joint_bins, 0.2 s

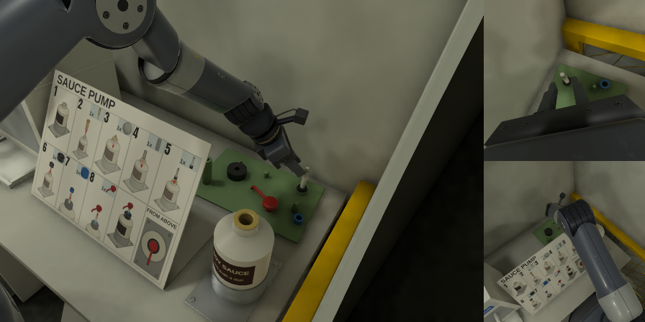R joints 11 72 57 -54 30 -98, 723 -223 100, 41 -49 -77, -77 -64 0, 31. Torso joints 528. Base. Camera 149 -397 613, 65 37 -66, 54 -84 7

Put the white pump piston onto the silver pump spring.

129 132 125 125 127 130 49 128 128 128 128
